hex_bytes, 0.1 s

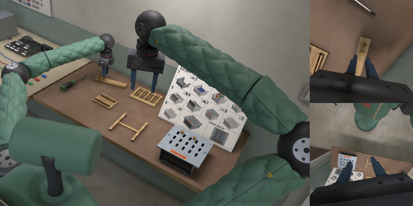R 34 552 786, 0 100 0, -100 0 10, 54. L -167 972 1478, -1 100 0, 25 0 97, 24. Base. Camera 1034, 8 61 79, 99 -13 0

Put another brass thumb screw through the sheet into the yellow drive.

80080080080080080081E8197FE840800800800C7F800800800
